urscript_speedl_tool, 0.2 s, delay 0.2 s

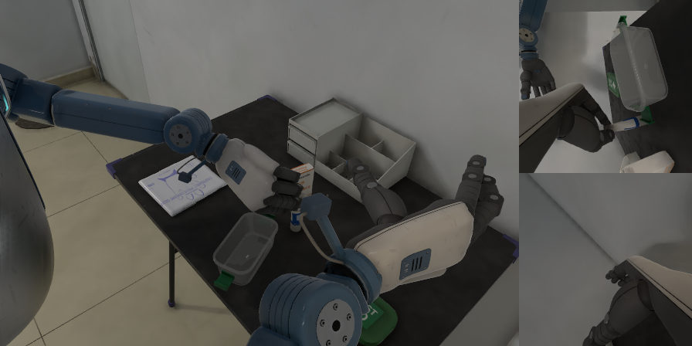R 218 371 439, 20 9 98, 97 -12 -19, 136, tips 21 -15 175, 30 148 177, 6 149 178, -18 150 173, -40 147 146. L 80 626 640, 80 53 28, -33 1 94, 0, tips 21 -52 176, 23 -75 178, 9 -62 101, -14 -57 90, -30 -56 81. Camera 1454, 0 65 76, 100 0 0

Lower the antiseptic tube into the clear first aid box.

speedl(in_tool([0.000, 0.000, 0.000, 0.00, 0.00, 0.00]), a=5) # right
rq_move(0) # right
set_thumb([0.000, 0.000, 0.000]) # right
set_index([0.000, 0.000, 0.000]) # right
set_middle([0.000, 0.000, 0.000]) # right
set_ring([0.000, 0.000, 0.000]) # right
set_little([0.000, 0.000, 0.000]) # right
speedl(in_tool([-0.120, -0.009, -0.115, -0.22, 0.50, -0.18]), a=5) # left
rq_move(255) # left
set_thumb([0.000, 0.000, 0.000]) # left
set_index([0.000, 0.000, 0.000]) # left
set_middle([0.000, 0.000, -0.014]) # left
set_ring([0.001, -0.005, -0.013]) # left
set_little([-0.004, -0.004, -0.010]) # left
